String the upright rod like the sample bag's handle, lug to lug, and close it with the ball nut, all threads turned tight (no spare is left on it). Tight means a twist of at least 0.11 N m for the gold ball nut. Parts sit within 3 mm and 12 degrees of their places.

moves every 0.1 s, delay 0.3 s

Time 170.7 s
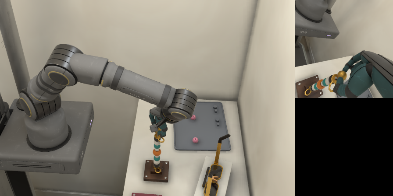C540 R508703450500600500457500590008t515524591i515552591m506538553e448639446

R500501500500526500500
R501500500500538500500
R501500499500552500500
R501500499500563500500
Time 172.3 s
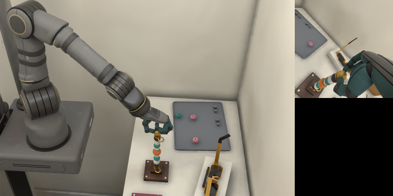C540 R508705450499600500598501482008t515525591i515552592m506538553e418625481

R499506498500574500500
R499505498500574500500
R499504499499574500500
R499502499499574500500
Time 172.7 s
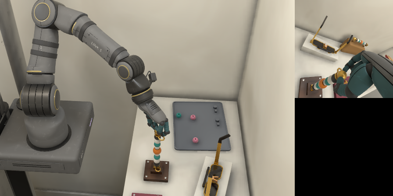C540 R507704450500600501549500413008t515525591i515552592m506538553e430643516

R499501500499574500500
R499501500500573501500e558526473
R499500500500556501500
R499499500500534501500
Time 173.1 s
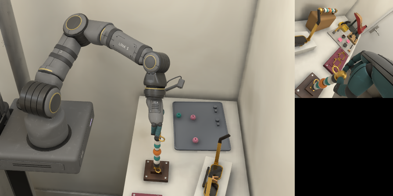C540 R507705450500600500472500404008t515525591i515552592m506538553e449661522

Re510499490
hold
Rt501509496
Rt501506498i501494497
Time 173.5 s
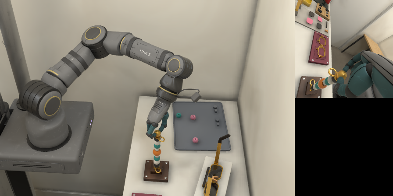C540 R507705450499600500431499428008t515525591i515553592m506538553e459665516

R500500499t501504499i501496498
R500500499500498500500t500502499i500498499
R501501500500496500500t499500500i500501500
R501502500500487500500t500499500
R501502499500476500500t500498500i500502500
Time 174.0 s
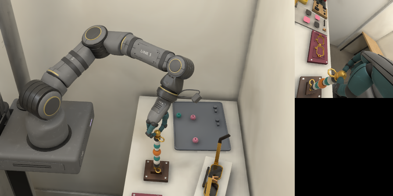C540 R507705450500600500429500429008t515525591i515552592m506538553e460664515

R500501499501460500500t500497500i500502500
R500500499501445500500t499495501i499505500
R500499498500434500500t499495500i499506499m500499504
R500500498500429500500t499498500i499504500m500498506
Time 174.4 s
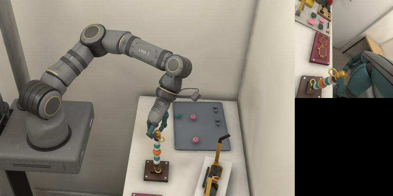C540 R507706450500600500441500419010t515523591i515555592m506538553e455662518

R500500498499427500500i500501499m500499507
R501500499500426499500i500499500m500500505
R501500499499426499500m500501504
R501500499499426499500
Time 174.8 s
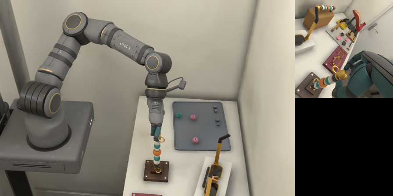C540 R507705450500600501497501400017t514519591i514560592m506536556e442654521

R501502499499429499500
R501505498499433500500e477468409
R501508498499435501500
R502507498499433501500
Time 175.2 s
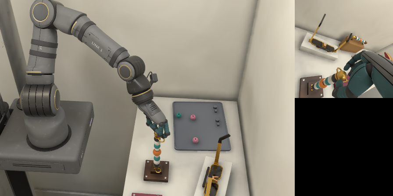C540 R508704450501600500577500436016t514519591i514559592m506537562e419629496

R502503499499429500500
R502500499500427499500
R502499499500426498500
R502499499501426498500
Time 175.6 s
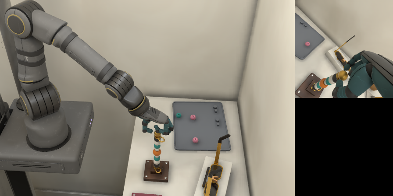C540 R507706450499600500600501502016t514519591i514559592m506537562e419624475

R501500499501426499500
R500500499501426500500
R500500500500426500500
R500500500500426500500
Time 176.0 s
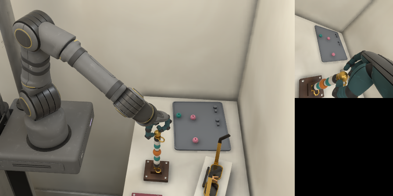C540 R508705450500600500575501566016t514519591i514559592m506537562e428626464

R499500500500426500500
R499499500500427501500
R500499500500437501500
R500499500500458501500
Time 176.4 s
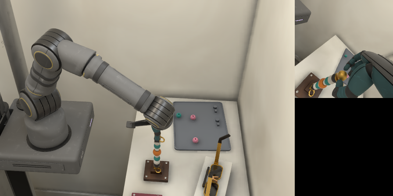C540 R508706450501600499504500600016t514519591i514559592m505537562e442633452

hold
hold
hold
hold
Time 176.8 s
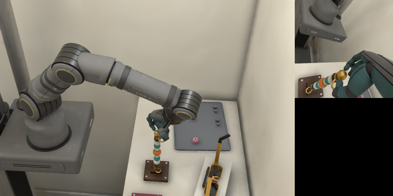C540 R508706450500600500438500579016t514519591i514559592m506537562e453640449

hold
Rt501505500i501495500
hold
Ri501495500
Ri500495500
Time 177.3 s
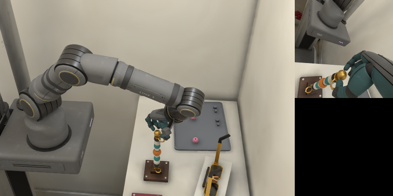C540 R508705450500600500433500574015t514520591i514558592m506537562e453641449

Rt500498499i500499499
Rt500502498i501496498m500500499
Rt500506497i501494497m500500497
Rt500508497i501493497
R500500499500505500500t501508497i501492497m500500497
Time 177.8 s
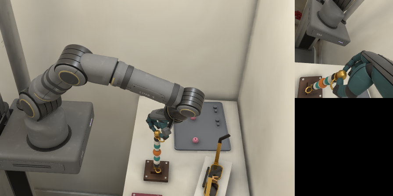C540 R508705450500600500433500574010t514522590i515553591m506537562e453641449

R501500499500516500500t501509497i501491497m500500497
R501500499500532500500
R501501499500549499500t501509496m500500497
R500501499500563499500
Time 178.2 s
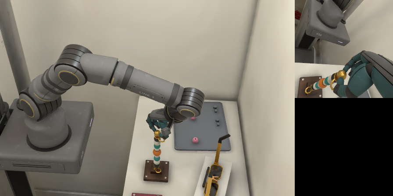C540 R508705450500600500437500578008t514524590i515552591m506537558e453640449

R500501499500571500500
R501501499501574500500m500500498
R501501498501575500500
R500501498500575500500
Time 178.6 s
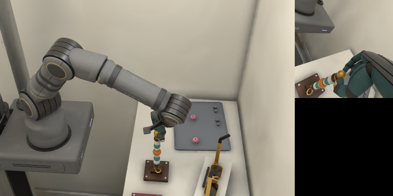C540 R508705450501600499480501598008t514524591i515552591m506537556e447636449

R500501497500575500500m500501498
R499501498500575500500
R499501498500575499500
R499501498500573499500
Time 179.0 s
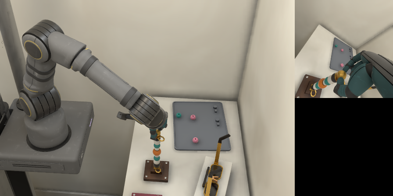C540 R508705450500600499557501582008t514524591i515552591m506537554e434628458

R499501499500568499500e473500543
R500501500500563499500
R500500500499560499500
R501500500499560499500
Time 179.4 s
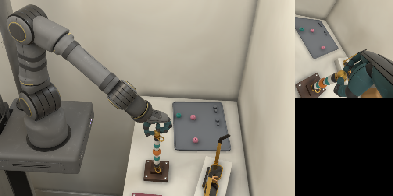C540 R508705449499600500599501516008t514524591i515552591m506538552e421624472

R501500500499563499500e523527581
R500501499499568500500
R499503499500572501500
R499505499500574501500
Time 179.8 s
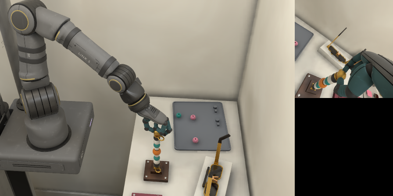C540 R507704450500600500583500445008t514524591i515551592m506538552e419628493

R499505499500575500500
R500504500499575500500
R500502500499575500500
R500501501500575500500
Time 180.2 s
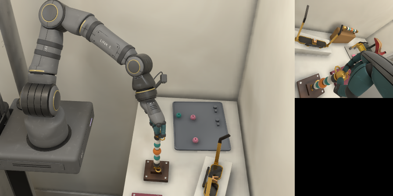C540 R507705450500600501530501405008t514524591i515551592m506538552e430640513

R500501500500565501500
R500501500500543501500
hold
R500501500501508500500
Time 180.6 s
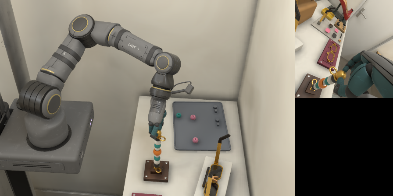C540 R507705450501600500452500412008t514524591i515552592m506538552e449656518

R500501500
hold
hold
R500501500501497500500t501505498i501495498
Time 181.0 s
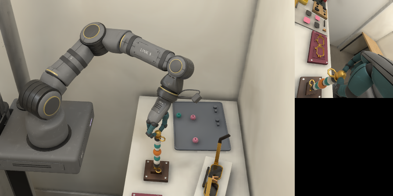C540 R507705450499600499429499429008t514524591i515552592m506538552e459661514

R500501500501494500500t500501500i500499500
R500501499501484500500t500499500i500501500
R500501499500472499500t500498500i500502500
R501501499501455499500t499497500i499503500
R501500499501441499500t499496500i499503500
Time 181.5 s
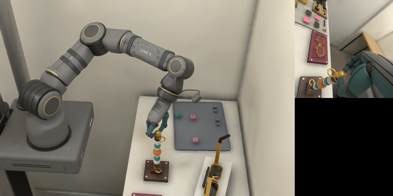C540 R507705450499600500430499429008t514524591i515552592m506538552e458661514

R500499498500432500500t499495500i499506500m500499503
R500499498500428500500t500498500m500499505
R500500499499426500500i500503500
R500500499500426500500m500500505
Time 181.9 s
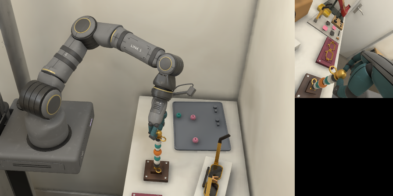C540 R507706450500600501472501404014t514520591i514555591m506538552e444653519

R501500499499426499500t500501500m500500505
R501501499500427499500
R501504499499432500500m500500503
R501507499499437501500
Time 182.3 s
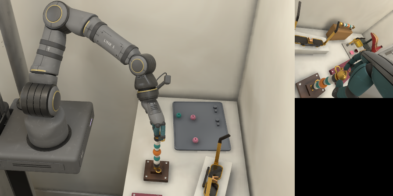C540 R507705450500600501540501408017t514519591i514559592m506537558e430640513

R501508498499440501500
R501505498499439501500
R502502498500437500500
R503500499500432499500
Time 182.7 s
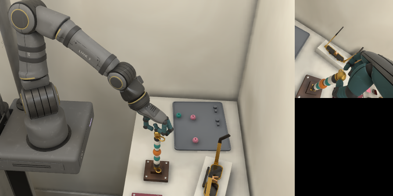C540 R507704450500600501592500461016t514520591i514559592m506537562e417626485

R503499499500429498500
R502499499500427498500
R501499500501426498500
R500499500501426499500e544520459
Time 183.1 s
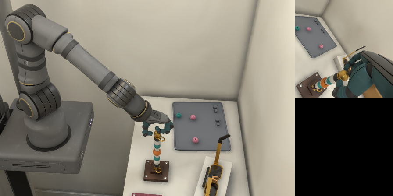C540 R507706450498600500596502526016t514520591i514559592m506537562e421624471

R500500500501426500500
R499500499501426500500
R499500500501427500500
R499500500500427500500
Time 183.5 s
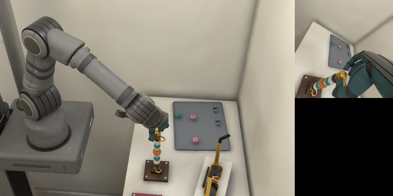C540 R508706450500600499539501592016t514520591i514559592m506537562e438630456

R500499500500432501500
R500499500500451501500
hold
hold
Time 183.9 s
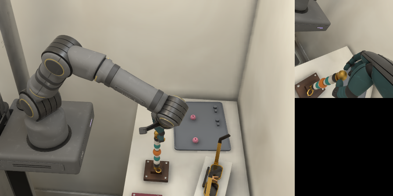C540 R508706450501600500470500596016t514520591i514559592m506537562e448636450

hold
hold
hold
Rt501505500i500495500
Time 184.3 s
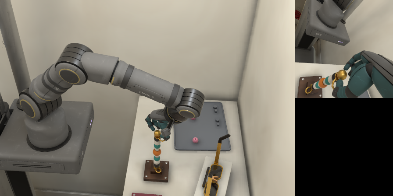C540 R508706450500600500434500575016t514520591i514559592m506537562e454641450

hold
Ri501495500
Ri501495500
Rt500498500i500499500
Rt500501498i500497498m500500499
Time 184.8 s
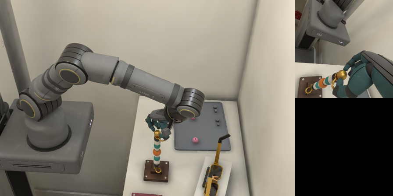C540 R508706450500600500433500575011t514523591i514556592m506537562e454641450

Rt500505497i501494497m500500497
Rt501508496i502492496
R500500499500507500500i501493497m500500497
R500500499500518500500t501508498i501492497m500500497
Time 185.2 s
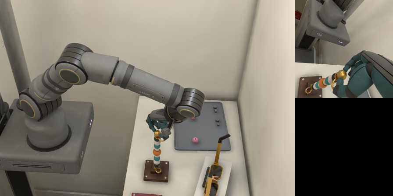C540 R508706450500600500433500575009t514524590i515553591m506537561e454641450

R500500499500535500500i501491497
R501500500500552500500i502491496m500500497
R501501499500565500500t501508497
R501501499500572500500
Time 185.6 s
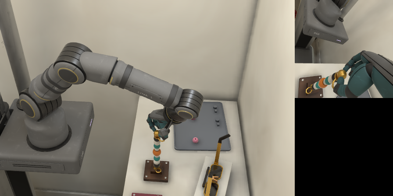C540 R508705450500600500441500581008t515525590i515553591m506537558e453640450

R500501498501574500500m500500498
R500501498501575500500
R500501498501575500500
R500501499500575500500m500501498
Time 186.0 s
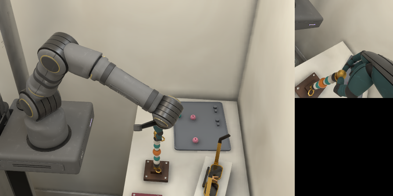C540 R508705450500600499505501600008t514525590i516552592m506537555e444634452

R500501498500574500500
R499501499499574499500
R499501499500570499500
R499501499499564499500
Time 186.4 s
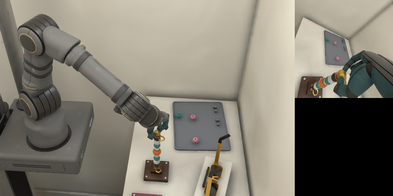C540 R508705450499600500576501565008t514525590i516552592m506538553e430626462

R500501500500558499500e485502536
R501500500499555499500
R502499501499555499500
R502499500499558499500e518518566
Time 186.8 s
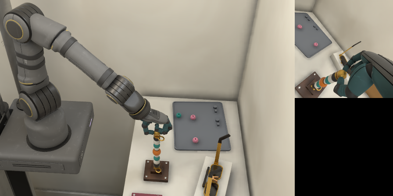C540 R507705449499600500599502488008t514525590i516552592m506538552e417625477

R501500499499564499500
R500502499499569500500
R500504499499573500500
R499504500500575500500
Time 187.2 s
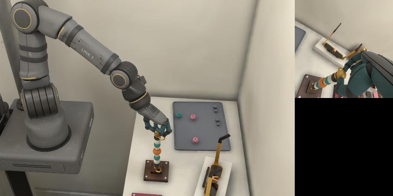C540 R507704450500600500574500433008t514525590i516552592m506538552e420629496

R499504500500575500500
R500503500500575500500
R500502501500575500500
R500501501500568501500
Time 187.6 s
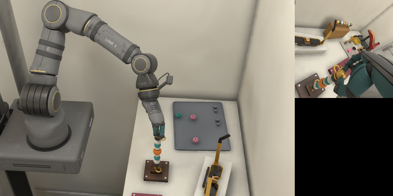C540 R507705450500600500514500401008t514525590i516552592m506538552e432640512

R500501500500548501500
hold
hold
hold
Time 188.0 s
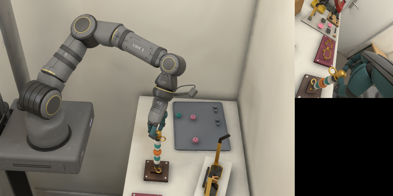C540 R507705450500600500440500420008t514525590i516552592m506538552e452654515

hold
hold
R500501499500498500500t502507498
R500501499500494500500t501503499i500496498
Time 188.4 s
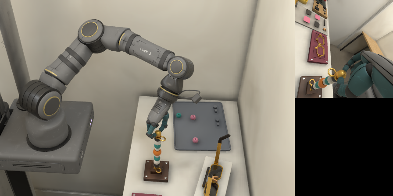C540 R507706450500600500429500430008t514525590i516552592m506538552e458657512

R500501499500484500500t500499500i500501500
R500501499500472500500
R500500499501455499500t499498500i500502500
R500500499501441499500t499497500i500502500
R500499499501432500500t499495500i500504500
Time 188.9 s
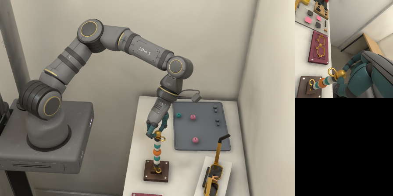C540 R507706450499600500432499426008t515525590i515553592m506538552e457657513

R500499498500428500500
R501500498499426500500t500499500i499503500m500499502
R501500499500426500500t500500501i499502500m500499505
R501501499500429500500
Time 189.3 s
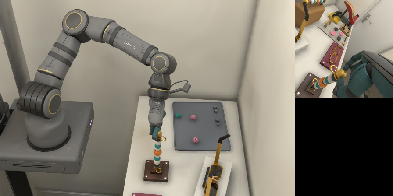C540 R507705450500600501491501400015t514520590i515557592m506538552e438645515

R501502499500432500500m500500505
R501504499500437500500m500500505
R501505499499441500500m500500505
R501505499499445500500
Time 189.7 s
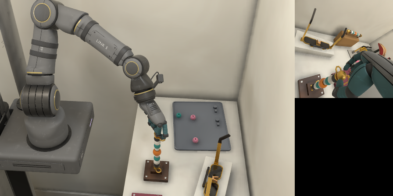C540 R507704450500600501564501423016t514519591i515559592m506537557e421629497

R501504498499444500500
R502502498499442500500
R502500499500437499500
R503499499500433498500
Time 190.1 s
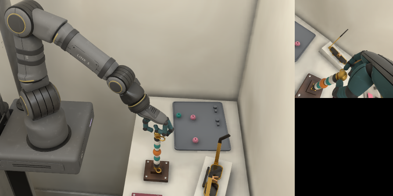C540 R507705450500600501595501470016t514519591i514559592m506537562e416625481

R502499500501429498500
R502499500501427498500
R501499499501426499500
R500500499500426500500
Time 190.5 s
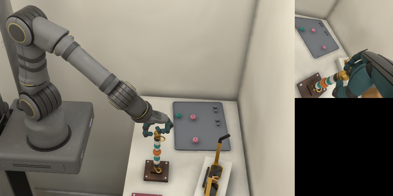C540 R508706450499600500590501543016t514519591i514559592m506537562e425625467

R499500500500426500500
R499500500500426500500
R499500500501427500500
R499500500501427501500
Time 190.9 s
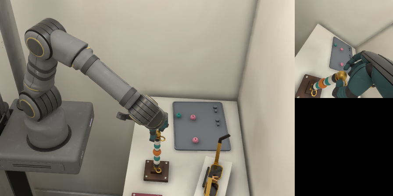C540 R508706450500600499541500591016t514519591i514559592m506537562e437629459

R500500500501439501500
R500499500500460501500
hold
R500499500
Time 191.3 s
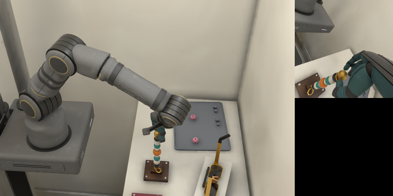C540 R508706450501600500463501593016t514519591i514559592m506537562e450637453

hold
hold
hold
Rt501505500i500495500
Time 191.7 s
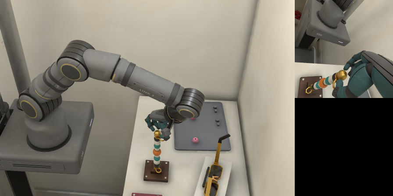C540 R508706450500600500433500574016t514519591i514559592m506537562e455640453

hold
Ri500495500
Ri500495500
Rt500499500i500499500
Rt500501498i501497498m500500499
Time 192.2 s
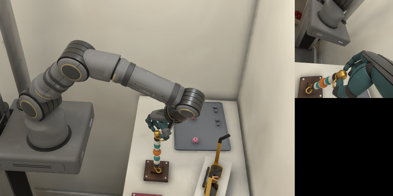C540 R508706450500600500433500574010t514523591i514555592m506537562e455640453

Rt500505497i501494496m500500497
Rt501508497i502492496
R500500500500506500500i501493497m500500497
R500500500500517500500t501509497i502492497m500500497
R500500499500534500500
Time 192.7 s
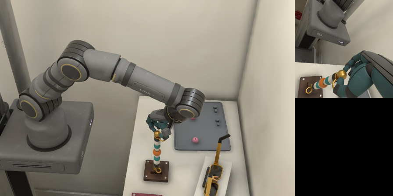C540 R508706450500600500433500574008t514524590i515552591m506537561e455640453

R500500499500551500500i501491497m500500497
R500500499500563500500
R501500498500570500500
R501500498500573500500m500500498
